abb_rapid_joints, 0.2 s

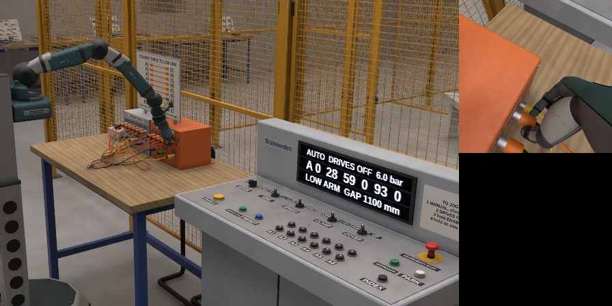R joints 18 65 75 26 83, 682 -170 983, 29 53 -79, -3 -83 -56, 9, tips 15 30 124, 16 63 126, 6 46 63. Torso joints 867. Base. Camera -904 -2778 1824, 58 76 -28, 80 -60 2
MoveAbsJ [18.4,65.4,74.9,26.4,82.9], vmax, fine, tool0;
g_MoveTo 8.8;
Set_thumb [15.3,30.4,123.7];
Set_index [16.3,62.8,125.5];
Set_middle [6.3,45.6,62.8];
Set_torso [867.2];
Set_base [0.0,0.0,0.0];

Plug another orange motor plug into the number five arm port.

MoveAbsJ [19.0,63.7,76.7,26.1,82.8], vmax, fine, tool0;
g_MoveTo 20.7;
Set_thumb [15.3,21.3,123.7];
Set_index [15.3,71.8,125.5];
Set_middle [6.3,44.6,66.8];
Set_base [0.1,0.0,0.0];
